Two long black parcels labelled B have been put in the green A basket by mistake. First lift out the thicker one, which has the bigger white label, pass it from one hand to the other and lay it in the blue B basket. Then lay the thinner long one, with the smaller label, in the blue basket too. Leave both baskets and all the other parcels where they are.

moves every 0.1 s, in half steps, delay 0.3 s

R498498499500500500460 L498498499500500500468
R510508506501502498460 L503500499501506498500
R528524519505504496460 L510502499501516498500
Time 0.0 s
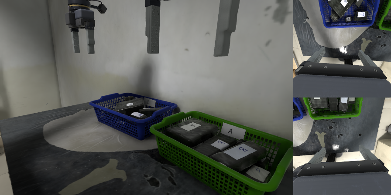C515 R514501316500600500568500427110e469419256 L445504405500600500568500427110e377420375

R547538531506506494460 L517504499501526498500
R562548540508510491500 L522504499502532497500
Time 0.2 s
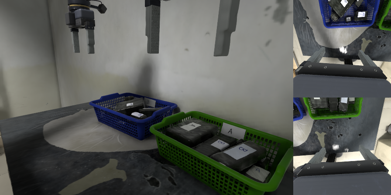C515 R515502317500600500567500426104e470419257 L445504405500600500567500425110e377420375

R567552543508510491500 L523504500503534495500
R569552544509510489500 L523504500502536497500
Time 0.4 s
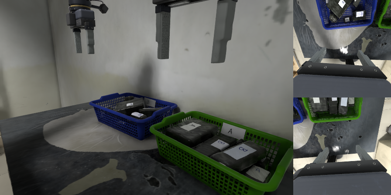C515 R519506320502600502566500425075e474421260 L447504405501600500560500420090e378420376

R571554545507510488500 L525506501502536497500
R572554546507510488500 L526506499502536497500
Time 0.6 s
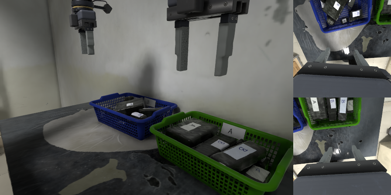C515 R527512325505600505563500422064e479423264 L450505405503600501549500413078e379421377

R571556545507510488500 L524504498501536494500
R567560543507510488500 L524504498501538494500
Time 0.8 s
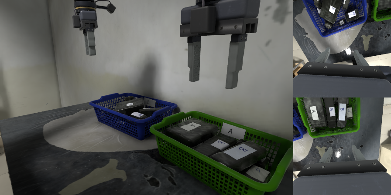C515 R534517330509599507560500420064e484427269 L453506405504600501537500407078e381421378

R560566539509510489500 L523504500500536496500
R555572536508508491500 L524506498500536496500
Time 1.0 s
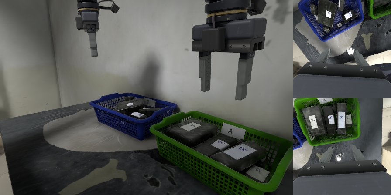C515 R542524335513599509557500418064e489431275 L456506405506600501524500403078e382422379

R548578529505506491500 L524506498500536496500
R534580521502506492500 L524504498500534496500
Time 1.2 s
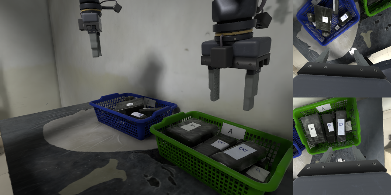C515 R549531339517598511554500416064e494436280 L459507405508600501510500401078e384423380

R518570513 L520504498500530496500
R507560507 L517502499500528496500
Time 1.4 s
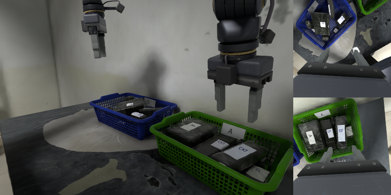C515 R554539343520597513552500415064e498442284 L462508405509600500496500400078e385424382

R503538502 L510500499499518497500
R501516498 L503500499
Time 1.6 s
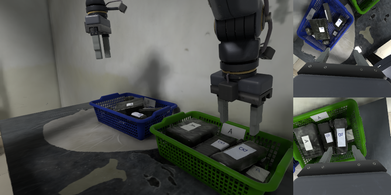C515 R557549345522597513551500414064e501446288 L464508405511599498483500402078e386426383

hold
R497498498
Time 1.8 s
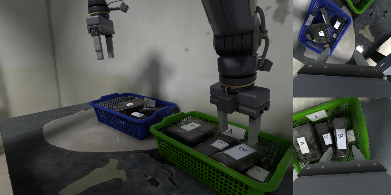C515 R557553345522597513551500414064e502449290 L466509405511599497477500403078e387426384

hold
hold
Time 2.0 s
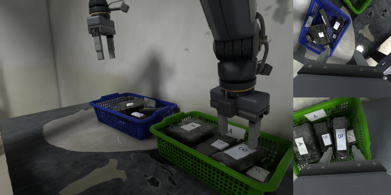C515 R557553345522597513551500414064e502449290 L466509405511599497477500403078e387427384

hold
R496496500 L497498498
hold
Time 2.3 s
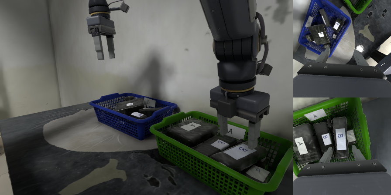C515 R557553345522597513551500414064e502449290 L466509405511599497477500403078e387427384

hold
hold
R505522503500502500500
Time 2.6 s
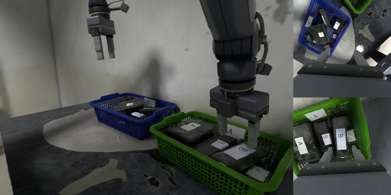C515 R557552345522597513551500414064e502449290 L465508405511599497478500403078e387426384

R510546506
R510556506500502500500
R510548506 L498498499
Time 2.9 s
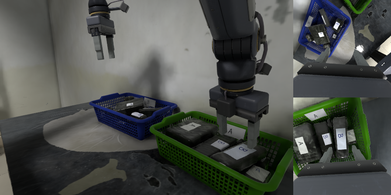C515 R557553345522597513551500414064e502450290 L465508405511599497478500403078e387426384

R507540507
R507534504500500500484
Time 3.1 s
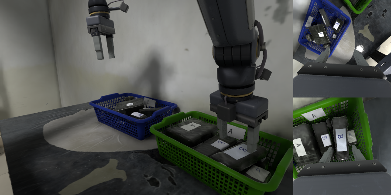C515 R558559346522597512550500413064e504454293 L465509405511599497478500403078e387426384

R503520502
R500508500
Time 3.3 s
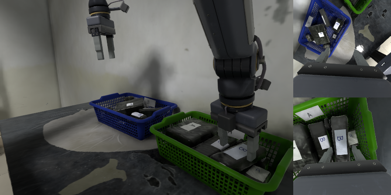C515 R560564346522597512549500413064e506458294 L465508405511599497478500403078e387426384

hold
hold
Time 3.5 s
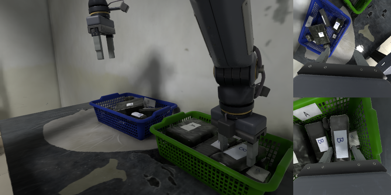C515 R561568347522597512549500413064e507460295 L465508405511599497478500403078e387426384

hold
hold
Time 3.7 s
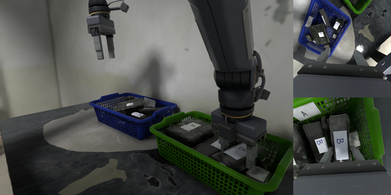C515 R561568347522597512549500413056e507460295 L465508405511599497478500403078e387426384

hold
R498470499501494498500e501490482
R497440501501488498500e496472472
R499412502501482498500
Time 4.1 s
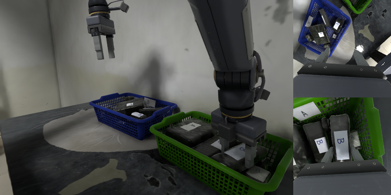C515 R561568347522597512549500413056e507460295 L465508405511599497478500403078e387426384

R492404505500480500500
R477408514500474500500
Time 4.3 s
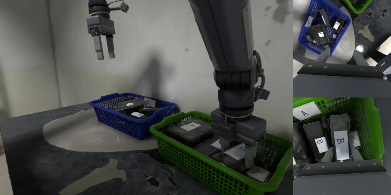C515 R561562347522597514553500415056e506457292 L466508405511599497478500403078e387427384

R462418528500470500500 L497500501500502500500
R441442544500466500500 L500502507499512497500
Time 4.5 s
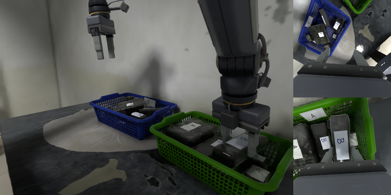C515 R560553347521597515559500419056e505452289 L465508405511599497478500403078e387426384

R426466556500464500500 L503506514499522497500
R415486563500464500500 L506508520499530497500
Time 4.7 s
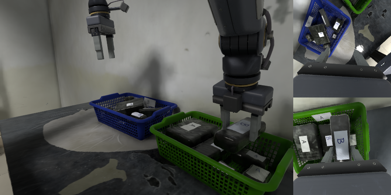C515 R556544350519597517568500426056e502448286 L465508405511599497477500403078e387426384

R411494565500466500500 L508510526499534495500
R411498565500466500500 L509512527497536493500
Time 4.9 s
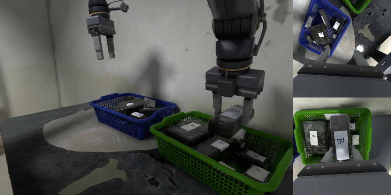C515 R551541354517597519575500433056e500446287 L466509406512599496472500404078e387427386

R411498565500466500500 L508510526499538495500
R412498564502466501500 L509510524498538496500
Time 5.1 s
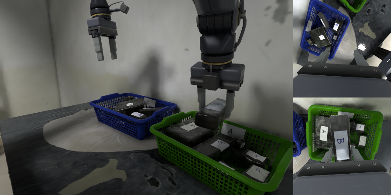C515 R542540361515597521583500444056e499444290 L467510408512599495461500408078e388429388

R413496562502466501500 L508510526498538496500
R411498565500464500500 L508512526496538495500
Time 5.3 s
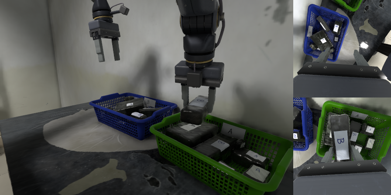C515 R533540368512597522589500454056e497444293 L468511412514599492449500414078e389432391

R411498565500466500500e491516541 L508512526496538495500
R413496562502468501500e492518540 L508510526496538495500
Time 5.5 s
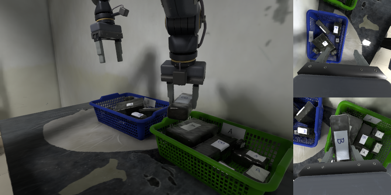C515 R524540374509597524594500466056e496445296 L469512414514598489437500422078e390435394

R413496562503466499500e487518544 L508510526497538498500
R411498561501464498500 L507512523497538498500
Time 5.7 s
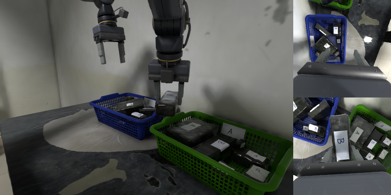C515 R514540382506597525598500479056e494446301 L470514417513598485427500432078e392438397

R413498562500466500500 L508516521497536498500
R418498558500468500500 L508530517497534498500
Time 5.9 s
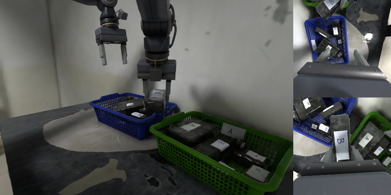C515 R505540388502597526600500491056e493447305 L471515420513598482418500443078e394442400

R423496554502470501500 L508548510497530498500
R432496546502474501500 L505556499497520498500
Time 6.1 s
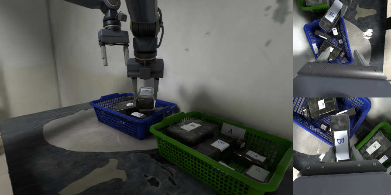C515 R493540397498597525600500507056e490449311 L472517423510597478409500458078e396446402

R449496534502480501500 L504548493498510499500
R472498518 L502528492
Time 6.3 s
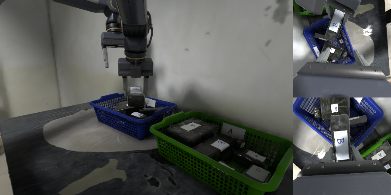C515 R487540401496597525599500516056e488452316 L473520425508597476406500466078e399451404

hold
R499498497500500500500
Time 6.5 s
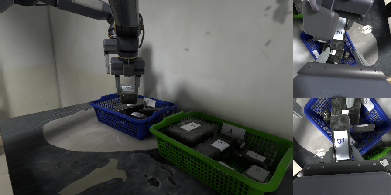C515 R479540407493597525597500526056e486454319 L473528425507596474404500473078e400453405

hold
hold
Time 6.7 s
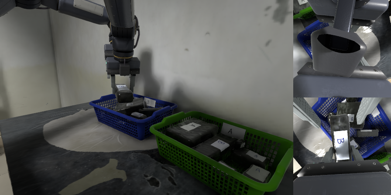C515 R478540408493597525596500527056e485454320 L473529424507596474404500473078e401454405

hold
hold
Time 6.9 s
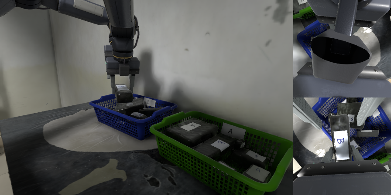C515 R478540408493597525596500527056e485454320 L473529424507596475404500473078e401454405

R502496497 L500498496
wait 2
R499498497
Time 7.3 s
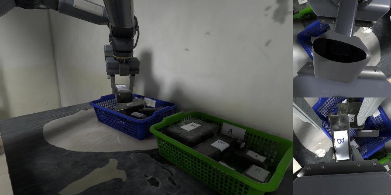C515 R478540408493597525596500527056e486454320 L473529424507596475404500473078e401454405

hold
hold
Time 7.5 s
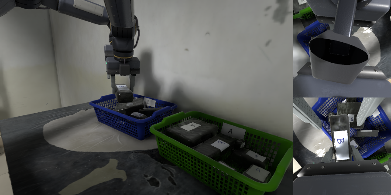C515 R478540408493597525596500527056e486454320 L474529424507596475404500473078e401454405

L500516493503500499500
L502534489
L501544487
L501542487
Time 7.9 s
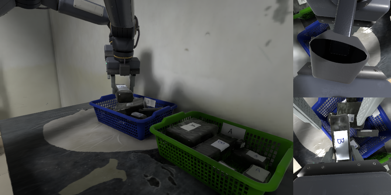C515 R478540407493597525596500527056e486454320 L474532423507597476404500473078e401454405

L502534489
L501524491500500500470
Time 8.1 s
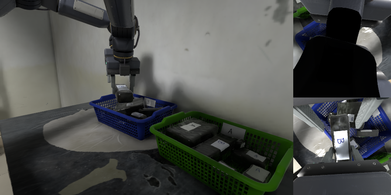C515 R478540408493597525596500527056e486454320 L474536422507597476404500473078e401455406

L500514493
hold
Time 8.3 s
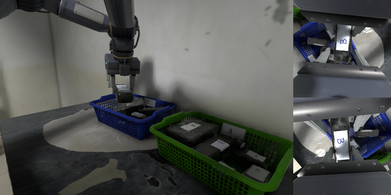C515 R478540408493597525596500527056e486454320 L474539421507597476404500473078e402457406

L499500497
hold
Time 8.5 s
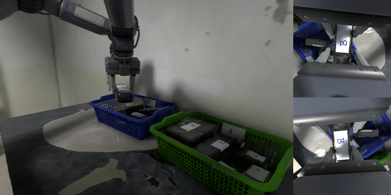C515 R478540408493597525596500527056e486454320 L474541421507597475404500473078e402457407

hold
hold
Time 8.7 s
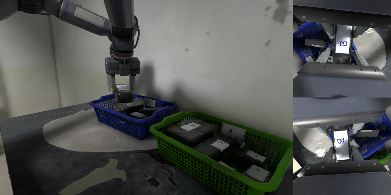C515 R478540408493597525596500527056e486454320 L474541421507597475404500473062e402457407

hold
L498498499500500500492
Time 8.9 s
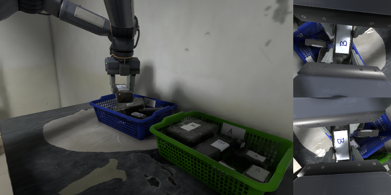C515 R478540408493597525596500527056e486454320 L474541421507597475404500473056e402457407

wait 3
R499498497501500498520
hold
L499498497
hold
